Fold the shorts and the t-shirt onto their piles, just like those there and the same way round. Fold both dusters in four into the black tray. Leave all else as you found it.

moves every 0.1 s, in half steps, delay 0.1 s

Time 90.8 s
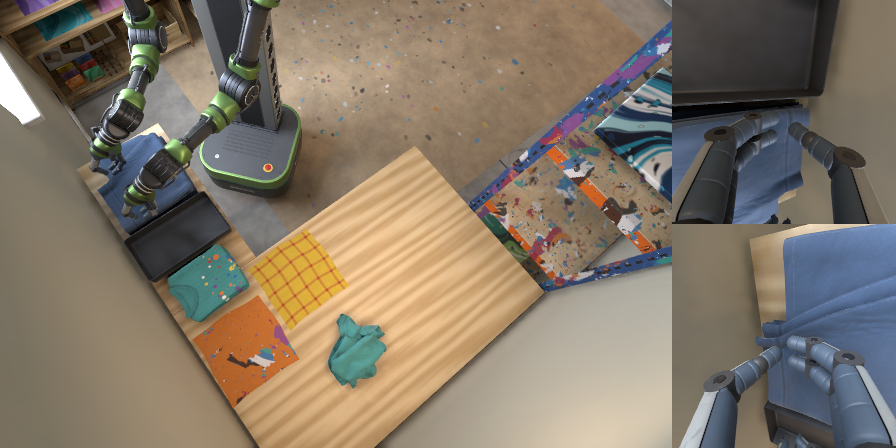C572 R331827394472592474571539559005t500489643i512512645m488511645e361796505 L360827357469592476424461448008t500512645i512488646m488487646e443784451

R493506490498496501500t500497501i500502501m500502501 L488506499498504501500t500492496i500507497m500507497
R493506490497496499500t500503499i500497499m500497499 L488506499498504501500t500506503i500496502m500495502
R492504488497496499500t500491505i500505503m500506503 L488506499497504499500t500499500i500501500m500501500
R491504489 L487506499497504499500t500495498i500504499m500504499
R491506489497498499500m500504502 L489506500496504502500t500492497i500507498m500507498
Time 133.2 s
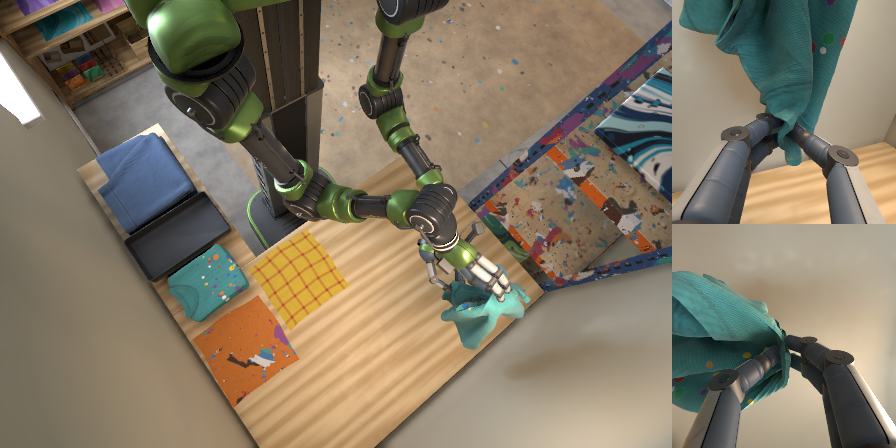C572 R593708280575514436510401491001t500490646i512508648m488508648e498741345 L591761290538507408408513463000t500509646i512497648m488499647e548754426

R464524479 L545466537524498461500
R466526482 L542464534522498462500
R469526485 L541462532522498462500
R473528488 L538462531522500462500
R478528490 L535460530523500463500
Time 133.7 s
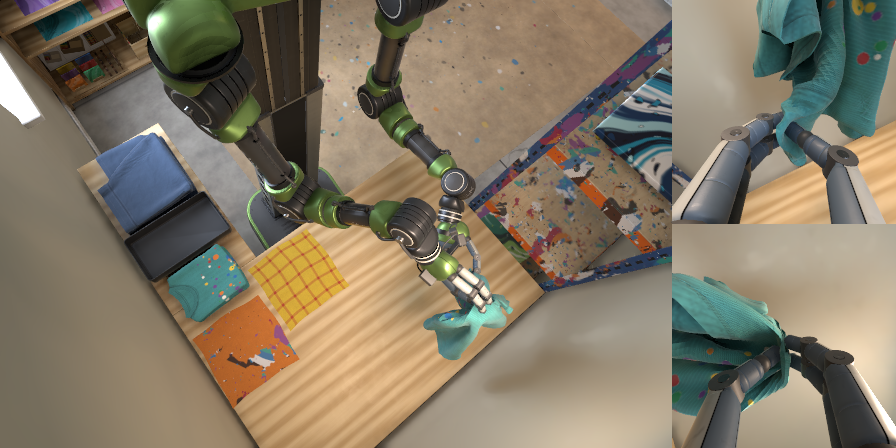C572 R585713275575514436511401491001t500490646i512508648m488508648e491744345 L600753297541510409416543467000t500509646i512497648m488499647e547754427

R484528494 L532458527523498463500
R490528498 L528458524522498462500
R495530502501498502500 L526456523524498461500
R497532503 L523454522524500461500
R498532505502496504500 L522450521522498462500
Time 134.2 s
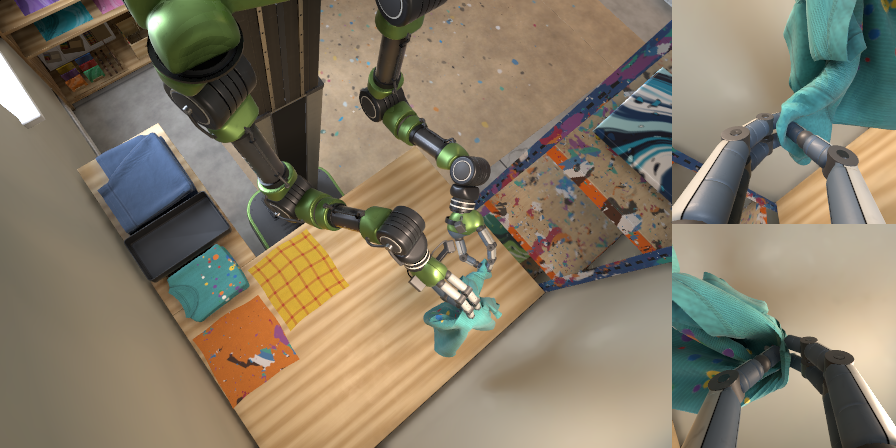C572 R581719273575514436511401491001t500490646i512509648m488508648e486747346 L607744302544513411432570476000t500509646i512497648m488499647e549754424

R498534505502496504500 L522450519522498462500
R498536505502496504500 L522448519523498463500
R498536505502496504500 L520444520523498463500
R499538507502496504500 L518442520523500463500
R499538507502496504500 L516440517522500462500
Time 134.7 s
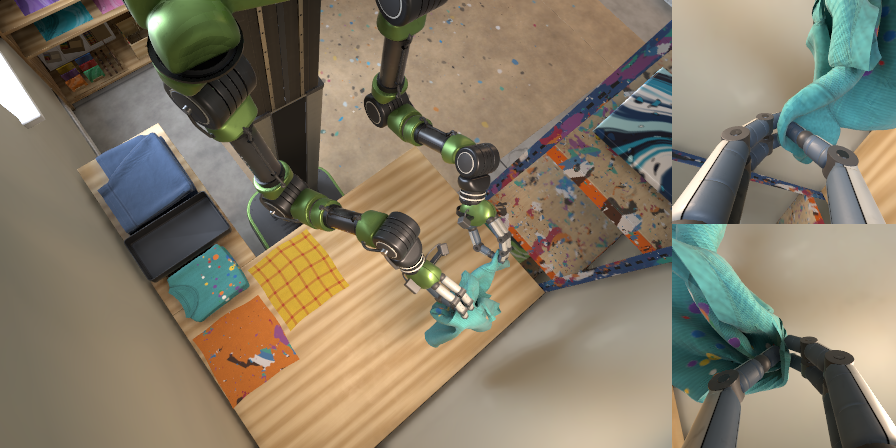C572 R581726273577517438513401490001t500490646i512509648m488508648e483748348 L611733306549515414454588490000t500509646i512497648m488499647e552754419

R498540510503496503500 L515438515522500462500
R497540508503494503500 L513436514522498462500
R497540508503494503500 L510438513523498463500t500473484
R497536508 L507444510518498468500
R499528507501498502500 L506458508515500476500
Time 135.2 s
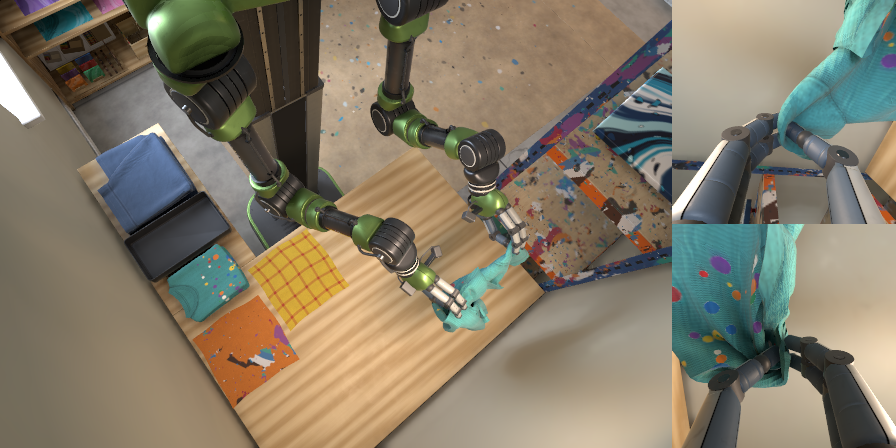C572 R580734274579520441516402488001t500490646i512509648m488508648e480749349 L614720308553515417481598505000t500509646i512497648m488499647e557752412

R501518506501498502500 L505474506509500485500
hold
hold
hold
R499500503
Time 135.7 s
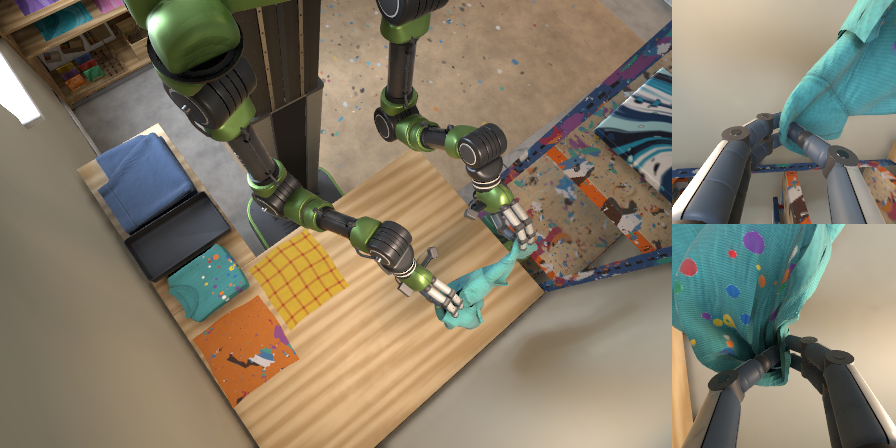C572 R580738275579521443517402488001t500490646i512509648m488508648e478750350 L614714309555514418492599512000t500509646i512497648m488499647e558751407

hold
hold
hold
hold
Rt500525485i500478488m500479488
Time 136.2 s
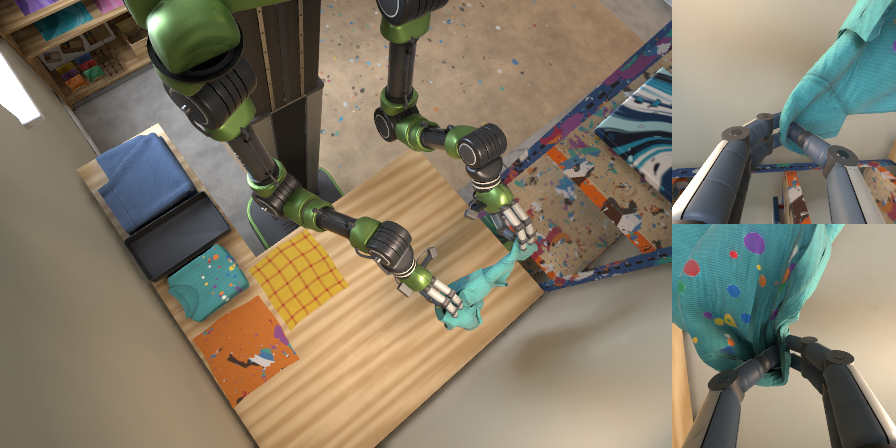C572 R579738275579521443517402488001t500490646i512509648m488508648e478750350 L614714309555514418492599512000t500509646i512497648m488499647e558751407

Rt500511493i500492494m500493494
Rt500489499i500512498m500512498
Rt500479500i500519499m500520499
Rt500476501i500522500m500523500
Rt500482501m500516501
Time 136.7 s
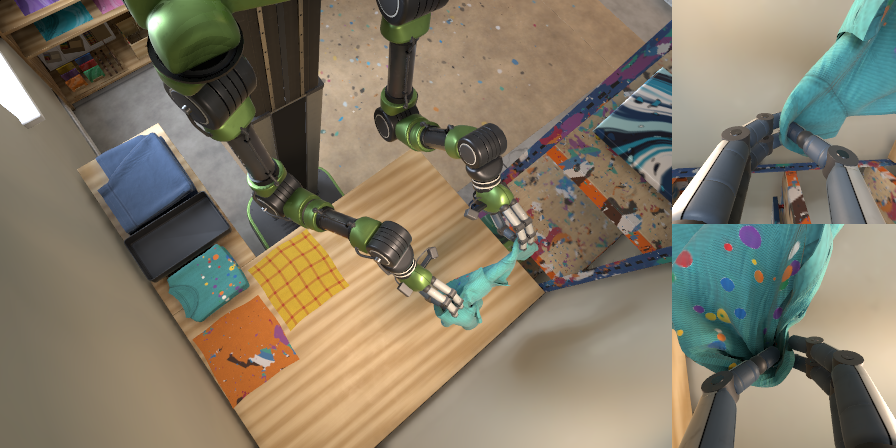C572 R579738275579521443517402488016t500483645i512516646m488516646e478750350 L614714309555514418492599512000t500509646i512497648m488499647e558751407

Rt500494500i500507500m500507500
hold
Rt500502500
hold
hold
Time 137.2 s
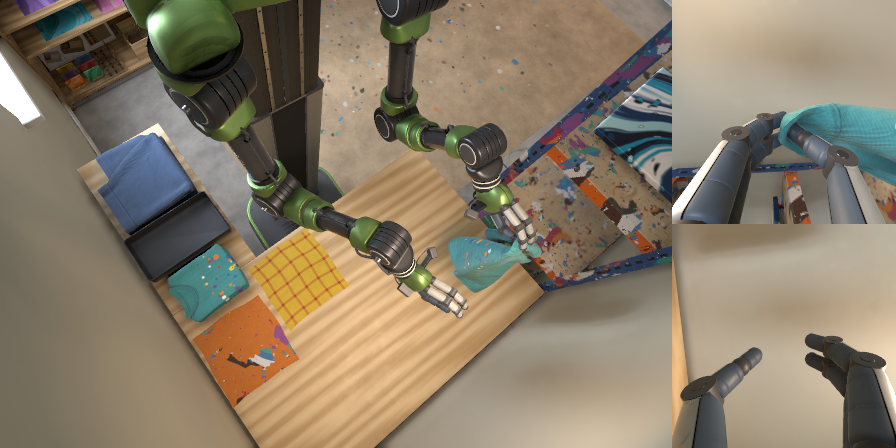C572 R579738275579521443517402488046t500467645i512531647m488531646e478750350 L614714309555514418492599512000t500509646i512497648m488499647e558751407

hold
hold
hold
R499500507
R493494514
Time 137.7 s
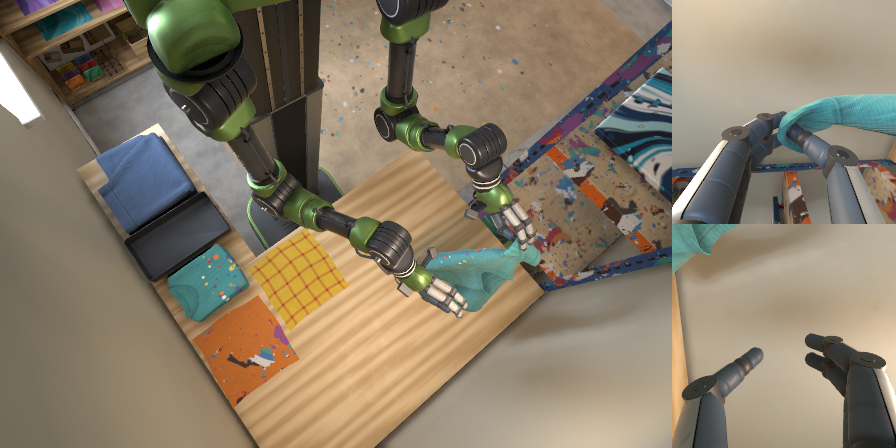C572 R579738275579521443517402488045t500468645i512531647m488531646e478750350 L614714309555514418492599512000t500509646i512497648m488499647e558751407

R482490523
R465488533
R450496535500498500500
R441506529500490500500
R436522520500484500500
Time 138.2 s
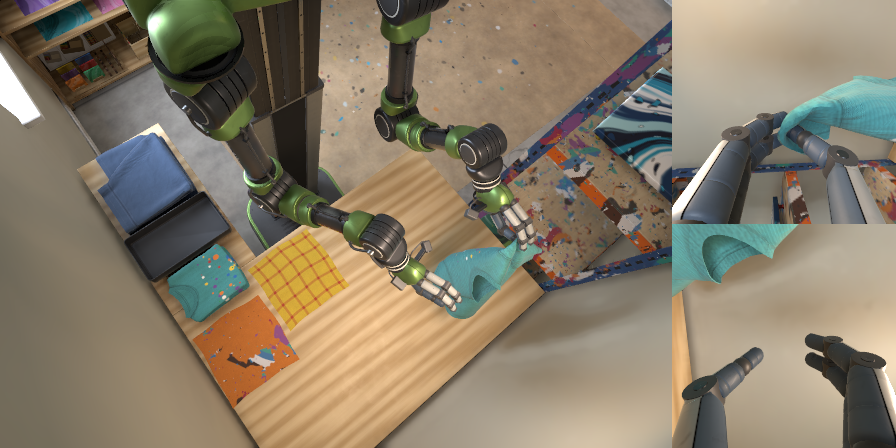C572 R575736279579521443517402488045t500468645i512531647m488531646e474751353 L614714309555514418492599512000t500509646i512497648m488499647e558751407

R439534510500480500500
R442542502500480500500
R445546499498482501500
R447548495498484501500
R447552495500486500500
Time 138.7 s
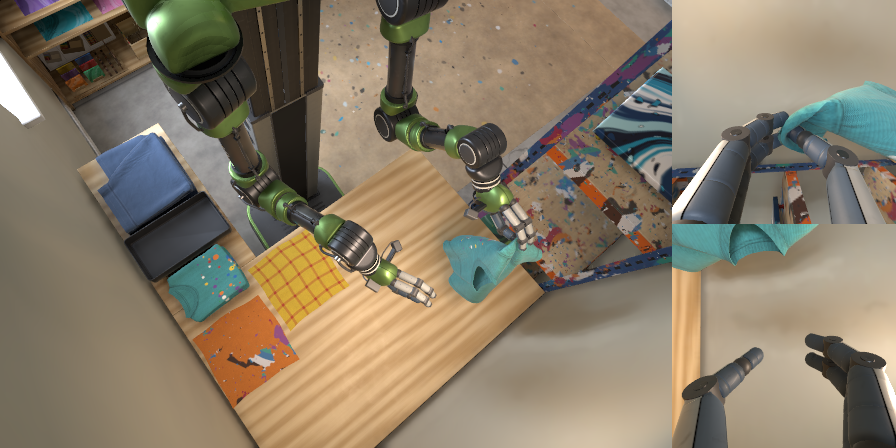C572 R562742281586521453518402490045t500468645i512531647m488531646e463753359 L614714309555514418492599512000t500509646i512497648m488499647e558751407

R447552495500488500500
R447552493500488500500
R451548493500490500500
R460540494500490500500
R472530497
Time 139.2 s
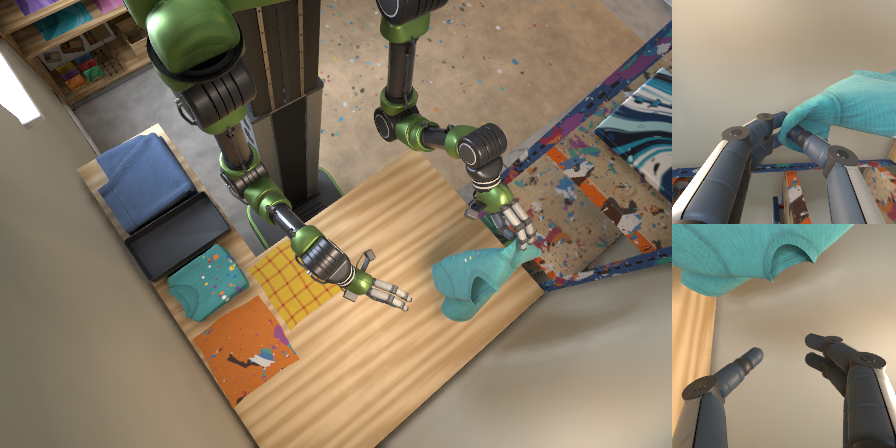C572 R550753279590521462519402492045t500468645i512531647m488531646e456754365 L614714309555514418492599512000t500509646i512497648m488499647e558751407

R485518500
hold
hold
hold
hold
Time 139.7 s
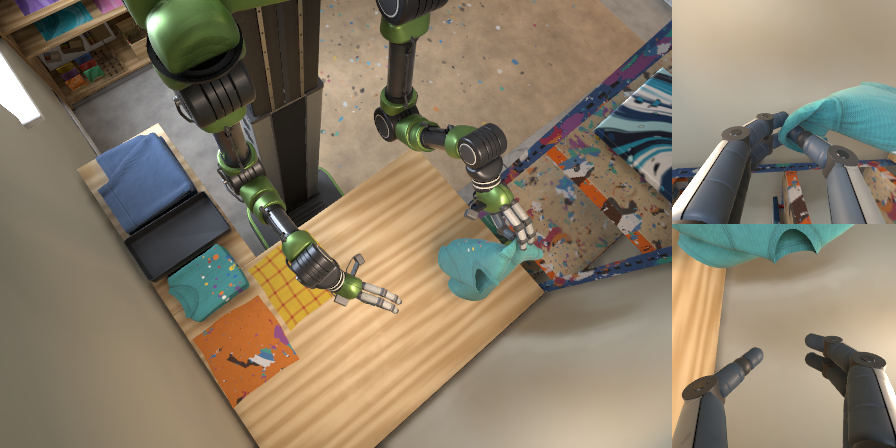C572 R547757278591521464519402493045t500468645i512531647m488531646e455754366 L614714309555514418492599512000t500509646i512497648m488499647e558751407

hold
hold
hold
hold
hold
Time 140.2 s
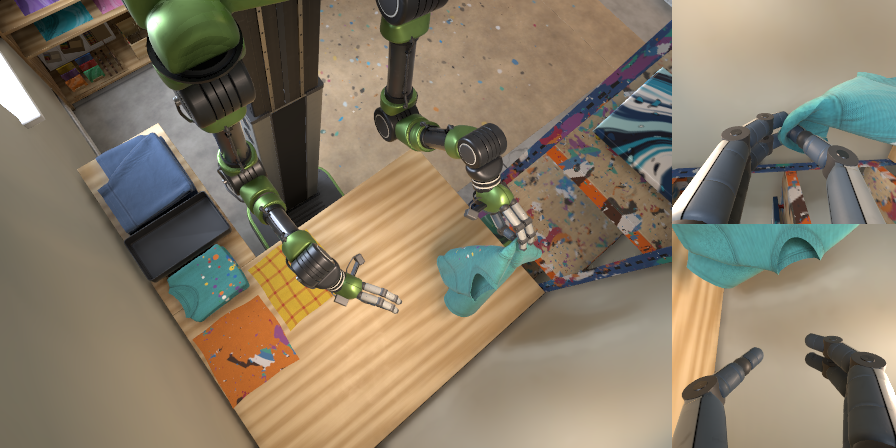C572 R547757278591521464519402493045t500468645i512531647m488531646e455754366 L614714309555514418492599512000t500509646i512497648m488499647e558751407

hold
hold
hold
hold
hold
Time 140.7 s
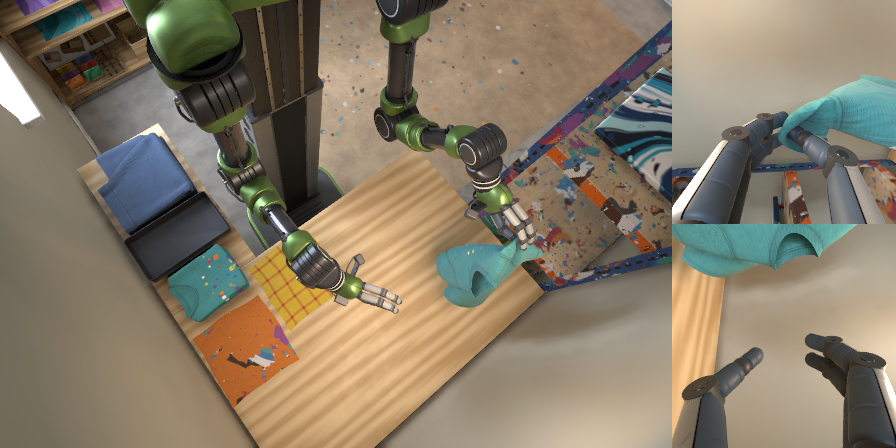C572 R547757278591521464519402493045t500468645i512531647m488531646e455754366 L614714309555514418492599512000t500509646i512497648m488499647e558751407

hold
hold
hold
hold
hold
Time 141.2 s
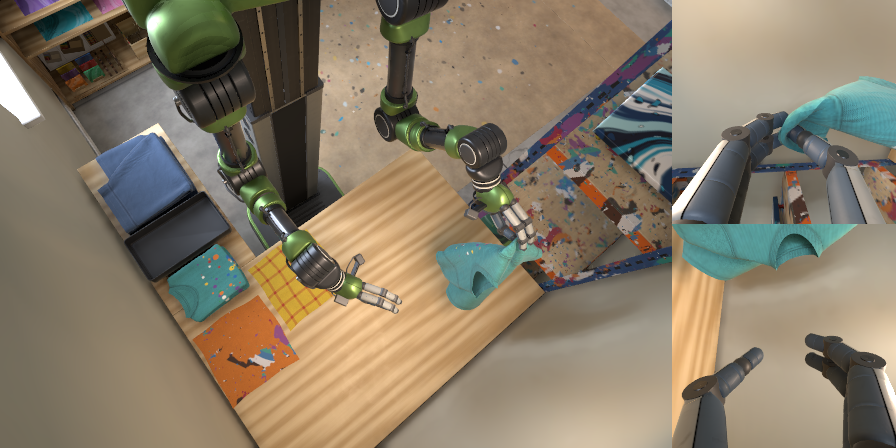C572 R547757278591521464519402493045t500468645i512531647m488531646e455754366 L614714309555514418492599512000t500509646i512497648m488499647e558751407

hold
hold
hold
hold
hold
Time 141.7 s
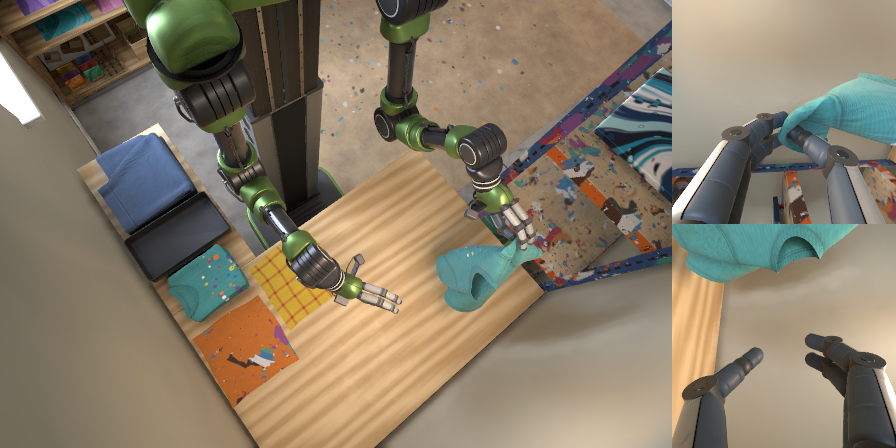C572 R547757278591521464519402493045t500468645i512531647m488531646e455754366 L614714309555514418492599512000t500509646i512497648m488499647e558751407

hold
hold
hold
B496502500
B487507501
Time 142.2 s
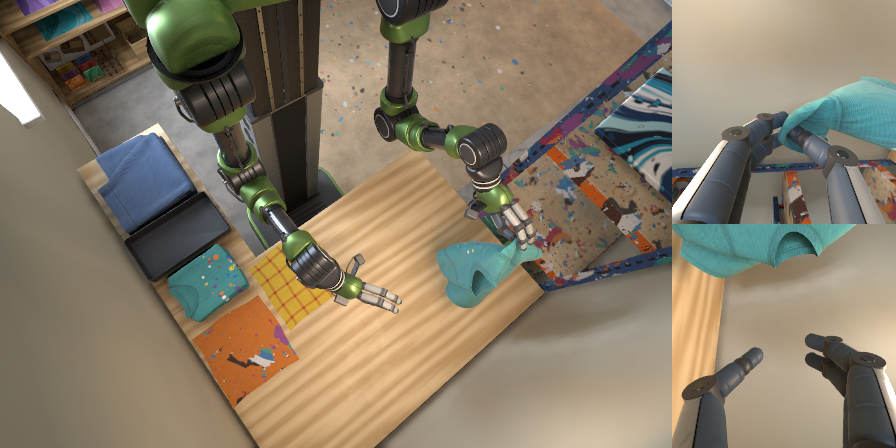C572 R547757278591521464519402493045t500468645i512531647m488531646e455754366 L614714309555514418492599512000t500509646i512497648m488499647e558751407

B474515502
B461522503
B452528503
B447531504
B445531504
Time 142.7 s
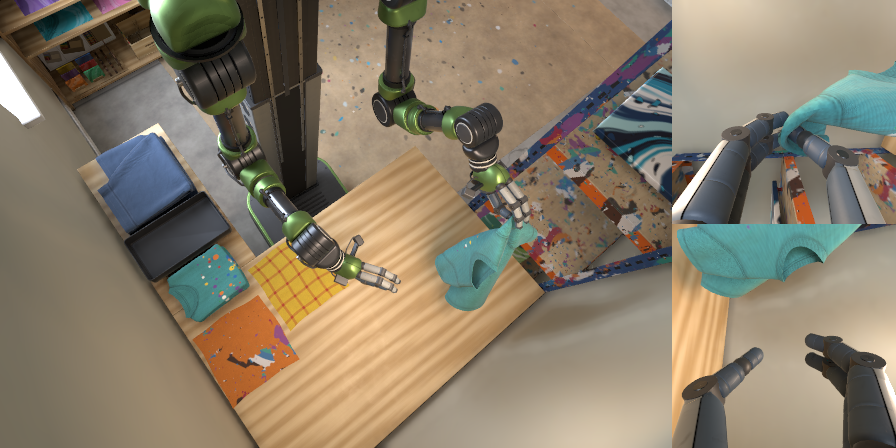C572 R546757295591521465519402492045t500468645i512531647m488531646e454754383 L614715325556514418492599512000t500509646i512497648m488499647e557752425

B448530504
B454528502
B464523503
B475515503
hold
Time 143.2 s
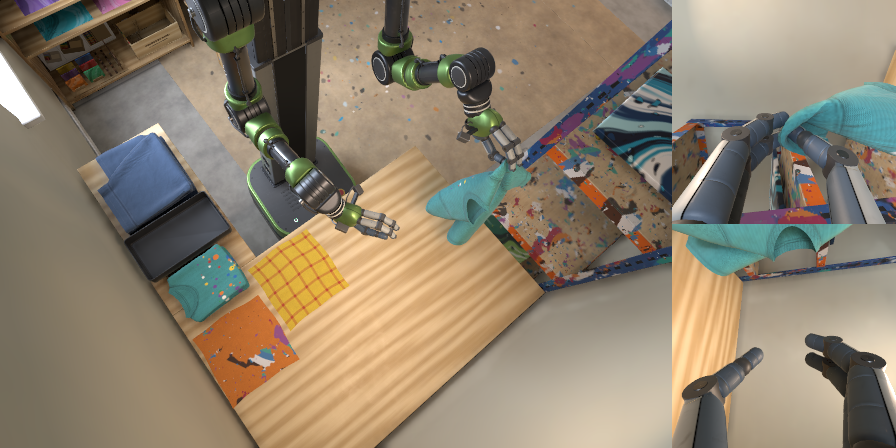C572 R547756327592521466520402494045t500468645i512531647m488531646e452754411 L614714359557514419491599511000t500509646i512497648m488499647e555751453

hold
hold
hold
hold
hold
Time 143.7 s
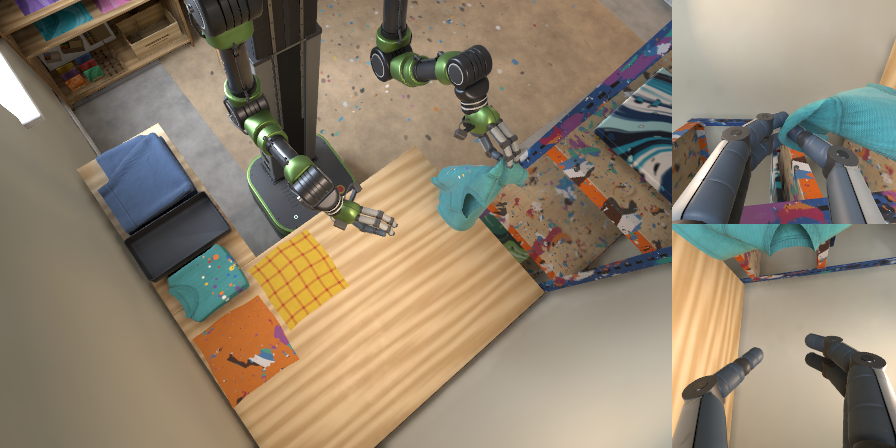C572 R547757326592521466520402492045t500468645i512531647m488531646e453754414 L614715358557515419491599512000t500509646i512497648m488499647e555751456

hold
hold
hold
hold
hold
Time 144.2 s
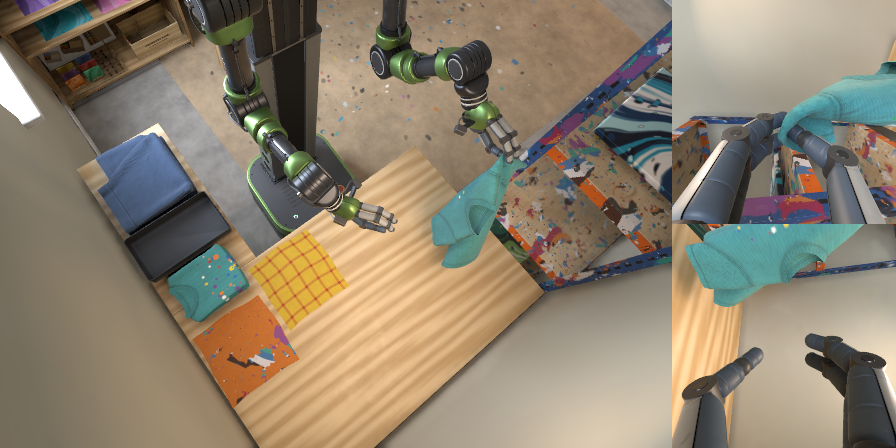C572 R546756329592521466520402493045t500468645i512531647m488531646e452754414 L613714361557514419491599511000t500509646i512497648m488499647e554751456

hold
hold
hold
hold
hold
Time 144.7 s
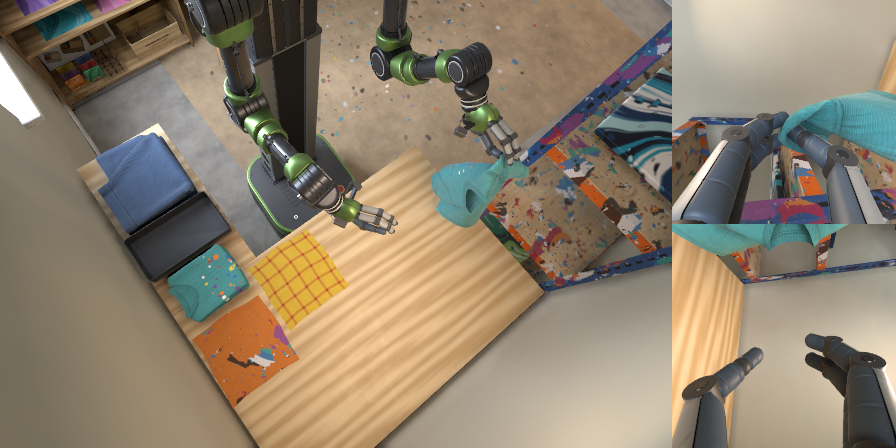C572 R546756328592521466520402493045t500468645i512531647m488531646e452754414 L613714360557514419491599511000t500509646i512497648m488499647e554751456

hold
hold
hold
R501500506505500498500
R504502514515500495500
